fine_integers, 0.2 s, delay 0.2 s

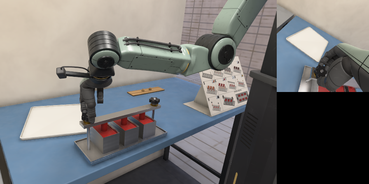R 56 566 146, 1 1 -100, 98 18 1, 23, tips 15 34 148, 32 78 150, 8 75 148, -13 50 69. Base. Camera -562 523 448, 93 -17 -33, -16 -99 6
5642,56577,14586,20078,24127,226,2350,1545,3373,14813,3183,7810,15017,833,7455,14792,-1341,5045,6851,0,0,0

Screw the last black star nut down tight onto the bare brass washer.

5656,56477,14670,22311,21938,172,863,2454,6580,13712,2826,5900,14409,774,6432,14384,-1339,5118,6770,-7,0,2
